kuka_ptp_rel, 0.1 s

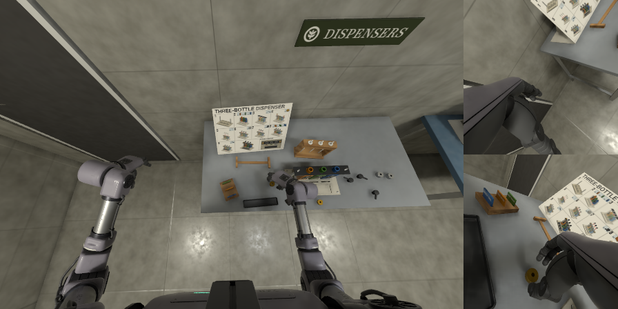R joints -13 8 101 34 -60 -46, 373 -243 49, 0 1 -100, 76 64 0, 43, tips 16 17 124, 23 76 125, 5 76 125, -11 40 66, -27 38 60. L joints -6 35 122 29 -88 -2, 394 404 240, -22 22 -95, -92 26 28, 96, tips 15 12 123, 26 -105 124, 5 -106 125, -16 -106 122, -40 -102 103. Torso joints 729. Base. Camera 216 -2 917, 36 -1 -93, -3 -100 0

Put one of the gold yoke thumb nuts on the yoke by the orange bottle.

R: GRIP(44.2)
R: SET_ring({ring_x 0.0, ring_y 0.0, ring_z 1.7})
R: SET_little({little_x 0.0, little_y 0.0, little_z 1.7})
